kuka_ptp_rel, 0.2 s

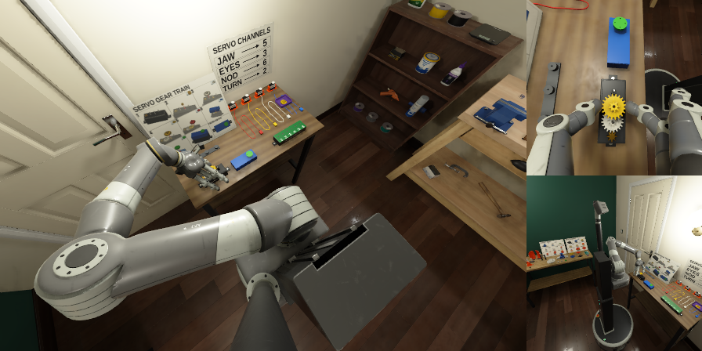R joints -85 68 -70 116 -118 -66 7, 469 113 84, -1 -49 -87, -100 -5 4, 38, tips 0 -33 175, 30 103 174, 0 29 177, -30 95 176. Torso joints 822. Base. Camera -7 123 821, 38 -24 -89, -54 -84 0

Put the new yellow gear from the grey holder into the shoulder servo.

PTP_REL {A1 0.10, A2 -0.02, A3 0.27, A4 0.32, A5 0.42, A6 0.77, A7 -0.55}
GRIP(23.7)
